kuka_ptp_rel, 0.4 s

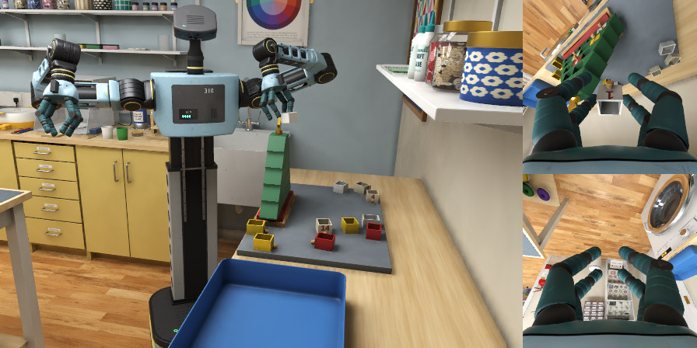R joints 129 93 -100 117 85 -99 -51, 424 -440 1181, 40 -13 -91, 30 95 0, 22, tips 18 -19 131, 19 20 131, -19 19 131, -19 -19 131. L joints 143 67 -103 138 108 -100 1, 347 234 1195, 35 15 -93, -39 92 1, 48, tips 19 32 131, 19 -32 131, -19 -25 133, -19 26 133. Torso joints 743. Base. Camera 1660 -269 1417, -91 30 -30, 31 95 2

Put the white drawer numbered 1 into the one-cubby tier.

R: PTP_REL {A1 0.10, A2 -0.06, A3 0.11, A4 0.04, A5 0.08, A6 -0.18, A7 0.08}
R: GRIP(22.5)
L: PTP_REL {A1 -5.35, A2 -28.45, A3 -3.54, A4 -11.96, A5 0.17, A6 6.13, A7 28.33}
L: GRIP(47.6)
